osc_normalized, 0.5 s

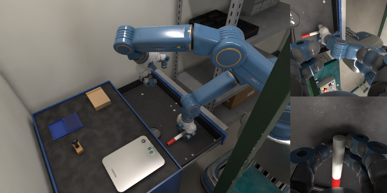R 307 382 24, 4 1 -100, -100 -4 -4, 11, tips 0 -17 115, 15 17 117, -15 17 117. L 409 472 392, -3 -54 -84, 1 -84 54, 49, tips 0 37 108, 15 -35 110, -16 -35 110. Camera -116 837 902, 61 -35 -71, -54 -84 -6

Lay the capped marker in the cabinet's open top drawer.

[-0.002, 0.000, -0.016, 0.000, 0.000, 0.000, 0.75, 0.000, -0.114, 0.068, 0.001, 0.103, 0.057, 0.001, 0.102, 0.059, 0.002, 0.001, -0.002, 0.000, 0.000, 0.000, 0.13, 0.000, 0.000, 0.000, 0.000, 0.000, 0.000, 0.000, 0.000, 0.000]
